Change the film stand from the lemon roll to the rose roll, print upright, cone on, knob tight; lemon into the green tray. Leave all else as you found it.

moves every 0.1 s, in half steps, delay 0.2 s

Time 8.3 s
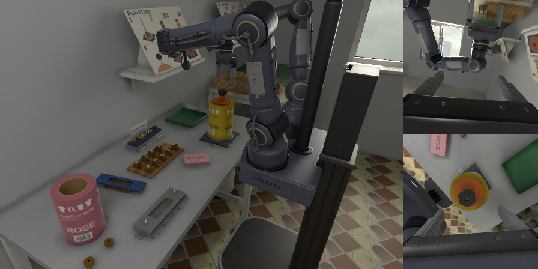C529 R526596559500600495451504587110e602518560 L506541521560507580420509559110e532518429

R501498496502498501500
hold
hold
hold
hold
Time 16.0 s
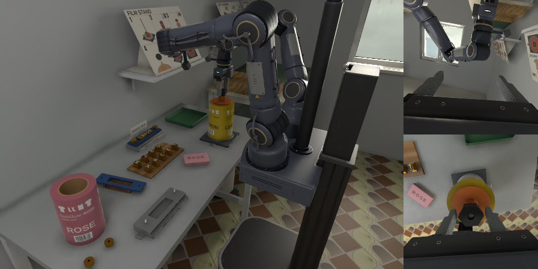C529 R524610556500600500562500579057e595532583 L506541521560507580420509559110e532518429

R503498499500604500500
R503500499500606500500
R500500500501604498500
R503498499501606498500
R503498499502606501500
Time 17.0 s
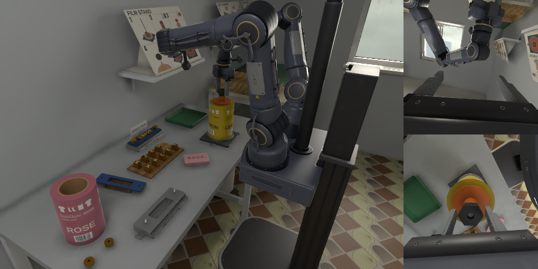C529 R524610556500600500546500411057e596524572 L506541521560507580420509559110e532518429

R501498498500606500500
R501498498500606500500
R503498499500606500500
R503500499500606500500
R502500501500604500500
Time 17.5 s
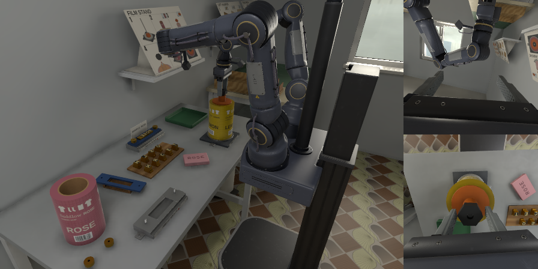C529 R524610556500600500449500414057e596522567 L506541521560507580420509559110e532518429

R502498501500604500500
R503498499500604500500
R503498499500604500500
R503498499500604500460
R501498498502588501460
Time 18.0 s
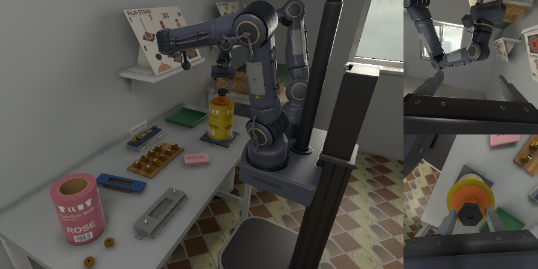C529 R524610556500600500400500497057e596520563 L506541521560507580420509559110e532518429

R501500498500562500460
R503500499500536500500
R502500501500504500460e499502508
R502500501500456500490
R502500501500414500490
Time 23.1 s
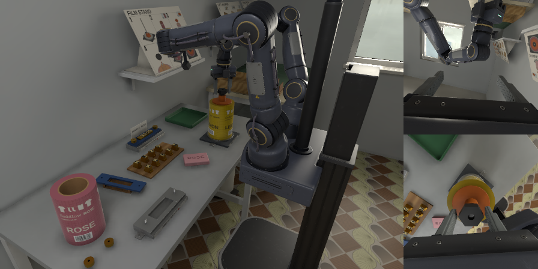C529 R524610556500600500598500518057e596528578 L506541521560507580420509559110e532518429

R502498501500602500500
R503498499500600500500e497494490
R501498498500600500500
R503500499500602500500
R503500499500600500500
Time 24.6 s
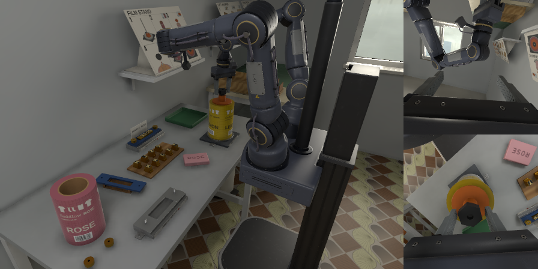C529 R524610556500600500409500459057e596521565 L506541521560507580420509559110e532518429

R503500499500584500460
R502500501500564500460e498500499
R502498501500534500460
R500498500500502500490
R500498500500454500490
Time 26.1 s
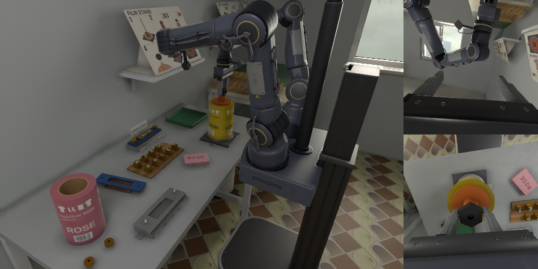C529 R524609556500600500458500409047e596522567 L506541521560507580420509559110e532518429

R501498498497388501500
R501498498498388499500
R501498498498390499500
R501498498498392499500
R501498498498392499500
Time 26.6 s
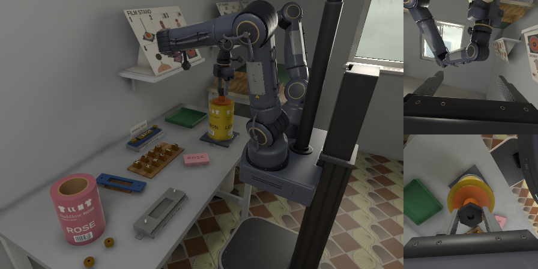C529 R524609556500600501559501419047e596524572 L506541521560507580420509559110e532518429

R501498498498390499500
R501498498498390499500
R501498498498390499500e495520530
R501498498498392499500
R501498498499392497500
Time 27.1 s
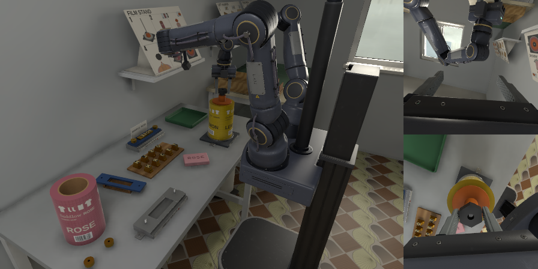C529 R524609556499600500600501509047e596527577 L506541521560507580420509559110e532518429

R501498498501390498500
R501498498500390500500
R501498498500392500500
R501498498500412500500
R501498498500434500510
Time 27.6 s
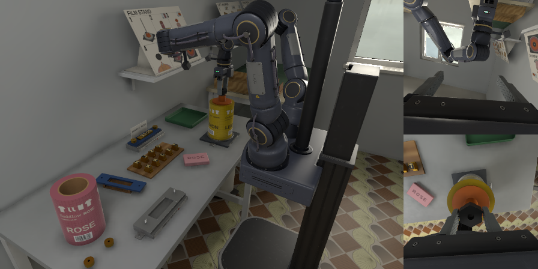C529 R524609556500600500542500591047e595532584 L506541521560507580420509559110e532518429

R501498498500462500500
R501500498500486500500
R503500499
hold
R503498499500500500500
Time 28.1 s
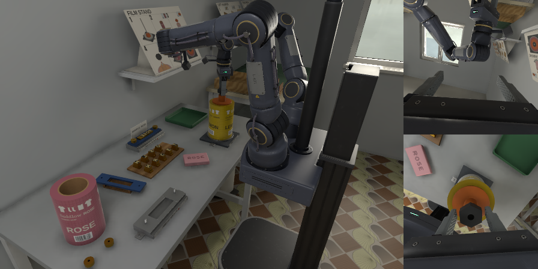C529 R524609556500600500492500600057e594535588 L506541521560507580420509559110e532518429

hold
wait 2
R503500499500544500500e500496494
R503500499500588500500
R503498499500604500500
R500498500500604500500
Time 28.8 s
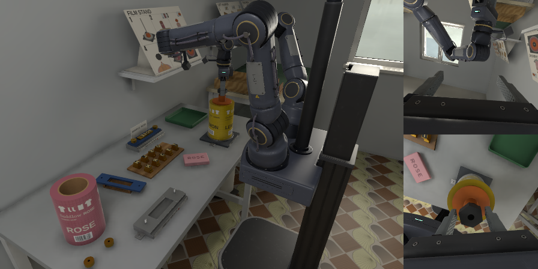C529 R524609556500600500515500599057e594535587 L506541521560507580420509559110e532518429

R500498500500604500500
R503498499500606500500
R503498499501604498500
R503498499501604498500
R503498499502602501500
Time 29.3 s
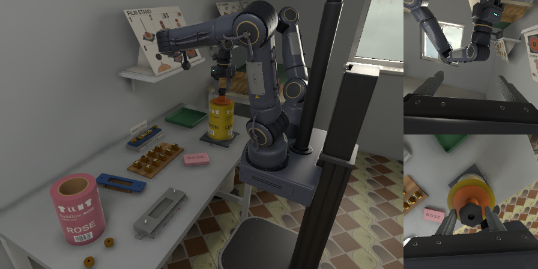C529 R524609556500600499591500541057e596529580 L506541521560507580420509559110e532518429

R503500499502604501500
R503500499500602500500
R502498501500604500500
R500498500500602500500e497494490
R500498500500602500500
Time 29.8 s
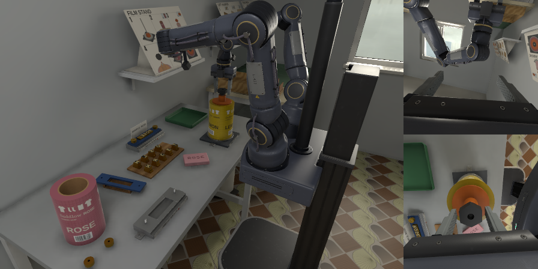C529 R524609556500600500584500446057e596525574 L506541521560507580420509559110e532518429

R503500499500604500500
R503498499500604500500
R503498499500602500500
R503498499500606500500
R503500499500602500500
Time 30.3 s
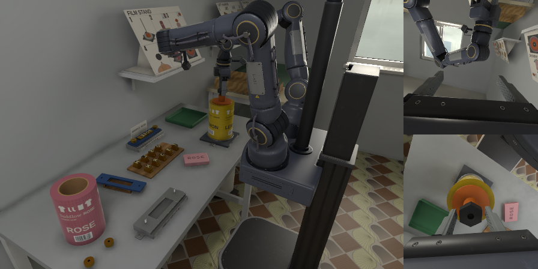C529 R524609556500600500501500400057e596523570 L506541521560507580420509559110e532518429

R503500499500604500500
R502498501500604500500
R502498501500604500500
R503498499500602500500
R503498499500602500500
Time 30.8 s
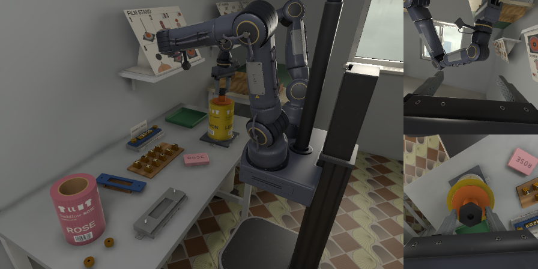C529 R524609556500600500417500445057e596521565 L506541521560507580420509559110e532518429

R501498498500604500500
R501500498500600500460e498500495
R502500501500586500460
R502500501500564500460
R503498499500536500500
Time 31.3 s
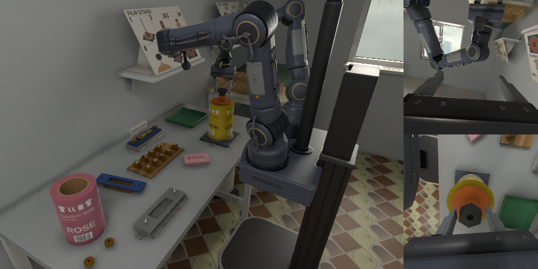C529 R524609555500600500404500529057e596520562 L506541521560507580420509559110e532518429

R503498499500504500460
R502498501500456500490
R502498501500416500490
R500498500500398500490
R500498500499396502500
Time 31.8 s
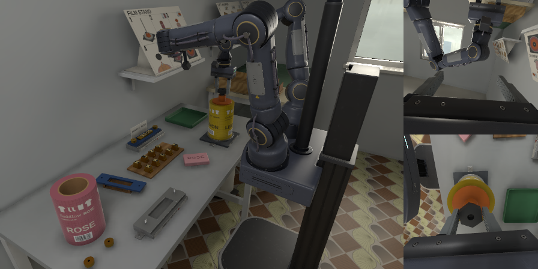C529 R524609555500600499407501536046e596520562 L506541521560507580420509559110e532518429

R500498500499396502500
R500498500499394502500
R500498500499396502500
R500498500499396502500
R500498500499394502500
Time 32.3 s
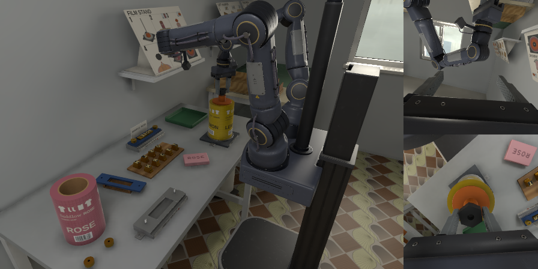C529 R525609556501600500418500442046e596521565 L506541521560507580420509559110e532518429

R500498500499394502500
R498498499497394501500e500510522
R498498499497396501500
R498498499497396501500
R498498499497396501500
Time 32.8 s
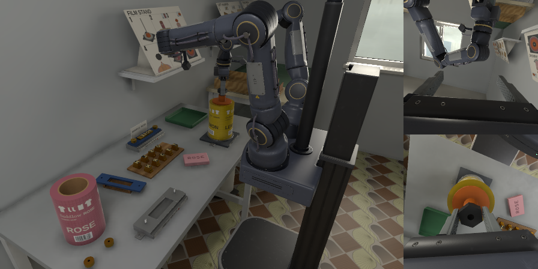C529 R525609556501600500505500400046e596523569 L506541521560507580420509559110e532518429

R499498497497396501500
R499498497497396501500
R499498497497394501500
R499498497497396501500
R501498498498396499500e496516526
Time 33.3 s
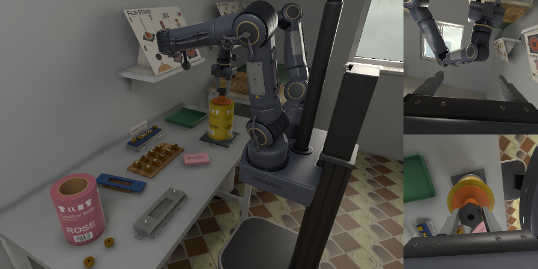C529 R524609556500600501586500449046e596525573 L506541521560507580420509559110e532518429

R501498498498396499500
R501498498498396499500
R501498498498394499500
R501498498498396499500
R501498498500396500500
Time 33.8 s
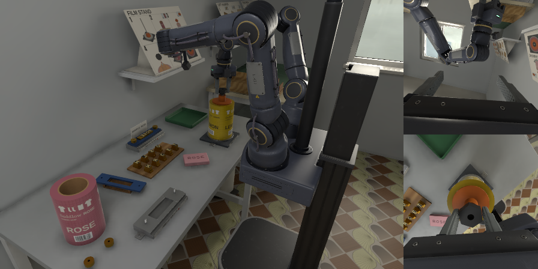C529 R524609556500600500590500544046e596528579 L506541521560507580420509559110e532518429

R501498498500396500500
R501498498500398500500e492526531
R501498498500414500500
R501498498500434500511
R501498498500464500500
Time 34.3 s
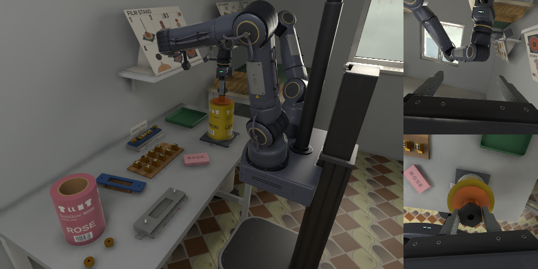C529 R524609556500600500515500599046e595533585 L506541521560507580420509559110e532518429

R501498498500486500500
hold
hold
hold
hold
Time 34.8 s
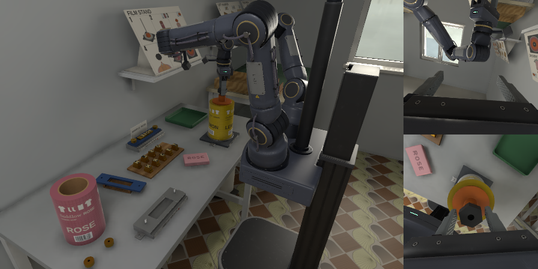C529 R524609556500600500492500600057e594536588 L506541521560507580420509559110e532518429

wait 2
R503500499500542500500
R503500499500586500500
R503498499500602500500
R503498499500602500500
R502498501500600500500
R503498499500602500500
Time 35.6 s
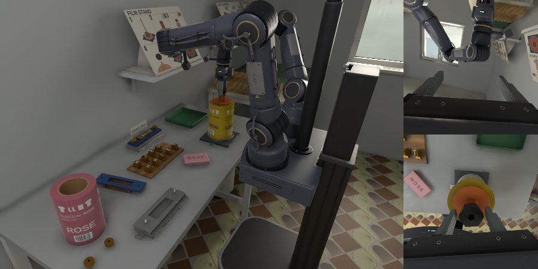C529 R524609556500600500542500591057e595532584 L506541521560507580420509559110e532518429

R503498499500602500500
R501498498501602498500
R500498500501602498500
R502500501502600501500e501492487
R503500499502600501500
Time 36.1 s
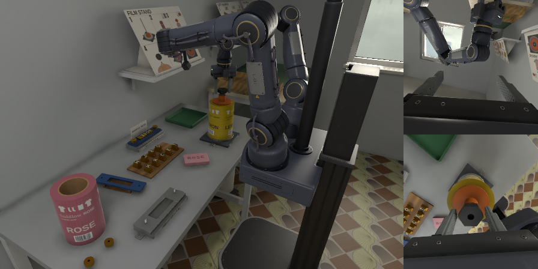C529 R524609556500600499599500516057e596527577 L506541521560507580420509559110e532518429

R503498499500602500500
R503498499500600500500
R503498499500602500500
R503498499500602500500
R502498501500602500500
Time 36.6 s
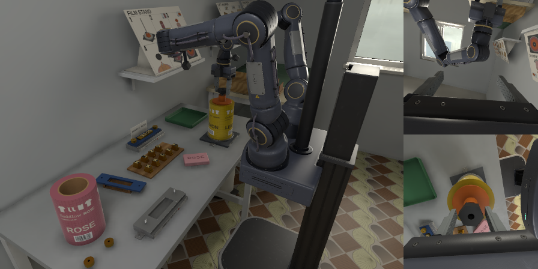C529 R524609556500600500569500428057e596524572 L506541521560507580420509559110e532518429

R502500501500600500500
R501500498500602500500
R501498498500600500500
R503498499500602500500
R503498499500600500500
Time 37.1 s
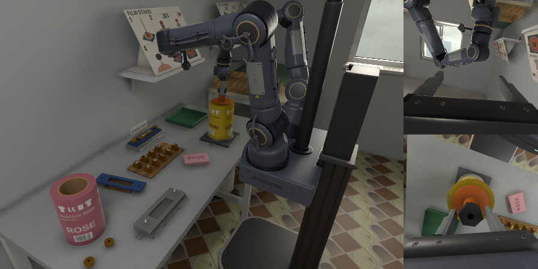C529 R524609556500600500480500402057e596522568 L506541521560507580420509559110e532518429

R503498499500604500500
R503498499500600500500
R503500499500602500500
R502500501500604500500
R502498501500598500460e498498495
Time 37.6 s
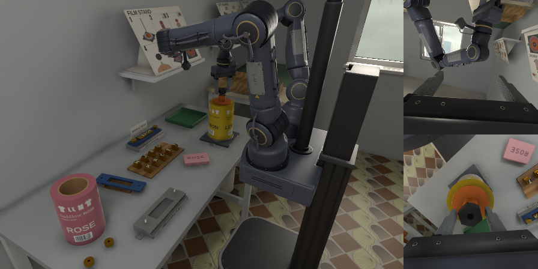C529 R524609556500600500408500460057e596520564 L506541521560507580420509559110e532518429

R501498498500582500460
R503500499500566500460
R503500499500534500500
R503498499500502500500
R500496500500454500460
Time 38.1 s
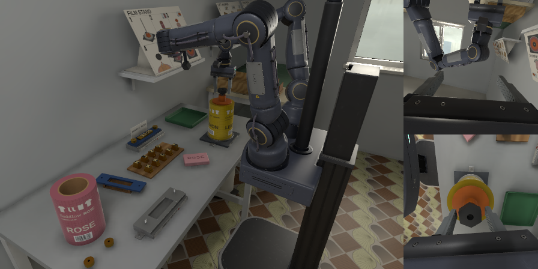C529 R524609556500600500407500537057e596519562 L506541521560507580420509559110e532518429

R500496500500412500490
R500494500499394502490
R500494500499392502490
R500494500499392502500
R500494500499388502500
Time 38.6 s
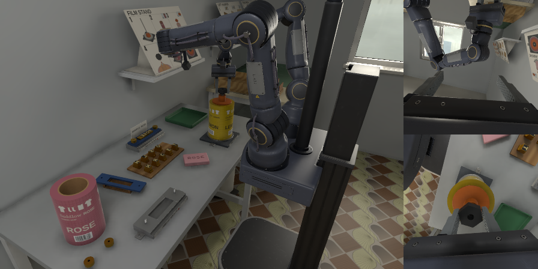C529 R524609556500600500400500492044e596520564 L506541521560507580420509559110e532518429

R500494500499388502500
R500494500499390502500
R500494500499390502500e503510520
R500494500497390501500
R500494500497390501500
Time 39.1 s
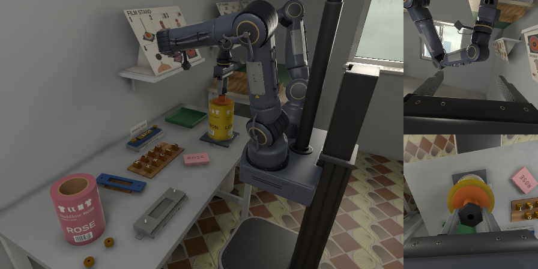C529 R525609556501600500456501410044e596521567 L506541521560507580420509559110e532518429

R501494498497390501500
R501494498498390499500
R501494498498390499500
R501494498498390499500
R501494498498392499500
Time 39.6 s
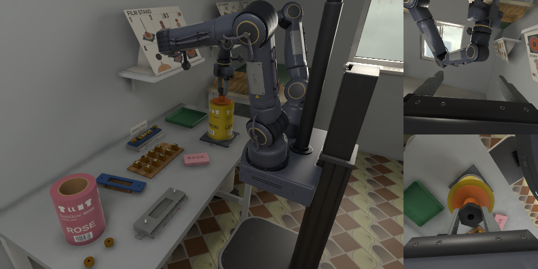C529 R524609556500600501555500417044e597524571 L506541521560507580420509559110e532518429

R501494498498390499500
R501494498498392499500
R501494498498392499500e496518526
R501496498500394500500
R503500499500410500500
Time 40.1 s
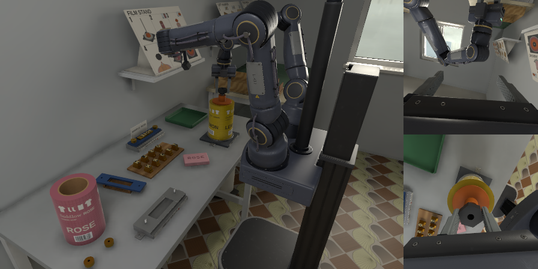C529 R524608556500600500600500506044e596526576 L506541521560507580420509559110e532518429

R503500499500434500500
R503500499500462500500
hold
hold
R503476499
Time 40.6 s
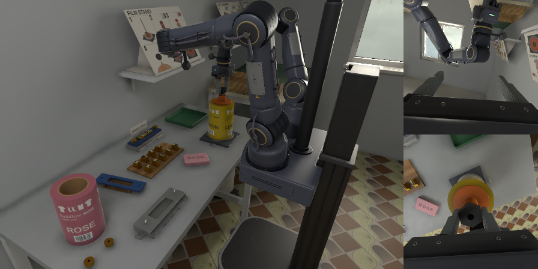C529 R524608556500600500571500570044e596530581 L506541521560507580420509559110e532518429

R504454501499502502500
R511450511501508503500
R519460522503514503500
R529478537504520506500
R537498548503526508500
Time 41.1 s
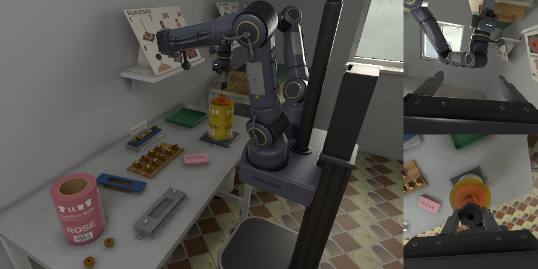C529 R525601557499600500573500568044e600528578 L506541521560507580420509559110e532518429

R546508558505532508500
R549510561507536509500
R551510562507536509500
R549510561505534508500
R549510561507536511500
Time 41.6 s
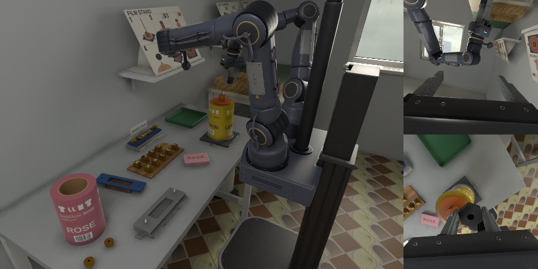C529 R535600571493600506588504547044e615522568 L506541521560507580420509559110e532518429

R549510561507536511500
R551510562507536509500
R551510562507534509500
R549508561505532508500
R546508554505530508500
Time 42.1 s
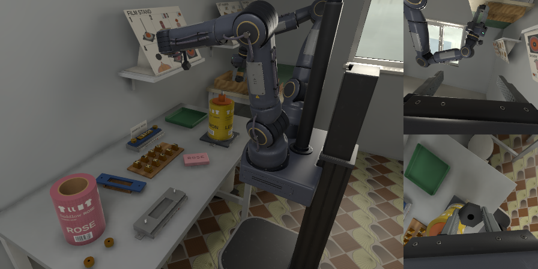C529 R548603588487598514598511515044e625518554 L506541521560507580420509559110e532518429

R534506541504524506500
R524504526503516503500
R512500513503508503500
hold
hold
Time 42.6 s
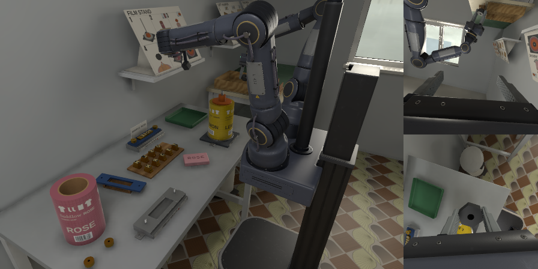C529 R558606602485596522598518491044e626517548 L506541521560507580420509559110e532518429

hold
hold
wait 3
L506506500502506507460
L511512504504512517460
R501500498 L514518508506516524460
